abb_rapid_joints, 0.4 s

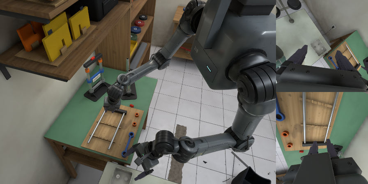R joints 17 12 -33 81 -26 -83 -27, 499 -147 176, 21 -20 -96, 97 -7 22, 32. L joints -20 0 11 128 -30 -74 -136, 410 270 313, 54 1 -84, 31 -93 19, 94. Torso joints 697. Base. Camera 473 563 1088, -14 -67 -73, -99 15 5
T_ROB_R: MoveAbsJ [16.7,12.1,-33.3,80.6,-26.4,-83.1,-27.5], vmax, fine, tool0;
T_ROB_R: g_MoveTo 31.9;
T_ROB_L: MoveAbsJ [-20.0,-0.2,10.7,128.1,-29.9,-73.9,-136.1], vmax, fine, tool0;
T_ROB_L: g_MoveTo 94.0;
Set_torso [697.0];
Set_base [0.0,0.0,0.0];

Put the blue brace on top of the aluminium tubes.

T_ROB_R: MoveAbsJ [14.3,3.7,-32.1,71.7,-22.0,-72.9,-23.5], vmax, fine, tool0;
T_ROB_L: MoveAbsJ [-20.0,-0.4,10.8,128.1,-30.1,-73.9,-136.2], vmax, fine, tool0;
Set_base [0.0,-0.1,0.0];
